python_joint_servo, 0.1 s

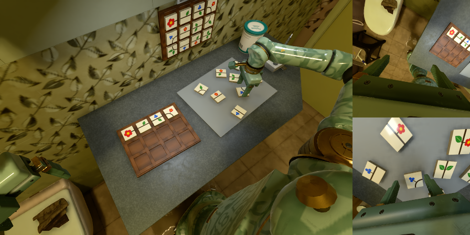R joints 87 93 -89 109 -123 99 -63, 358 -503 56, 0 0 -100, 75 -66 0, 66. L joints 135 43 -103 92 164 -128 95, 464 238 320, 0 0 -100, 0 -100 0, 110. Torso joints 341. Base. Camera 244 69 682, 33 -35 -88, -74 -67 -1
right.servo_j([1.523, 1.620, -1.549, 1.902, -2.139, 1.721, -1.095])
right.gripper.move(0.066)
left.servo_j([2.351, 0.745, -1.800, 1.608, 2.859, -2.232, 1.657])
left.gripper.move(0.110)
torso.move(0.341)
base.move(0.000, 0.000, 0.000)

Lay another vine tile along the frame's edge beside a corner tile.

right.servo_j([1.510, 1.648, -1.552, 1.892, -2.140, 1.704, -1.108])
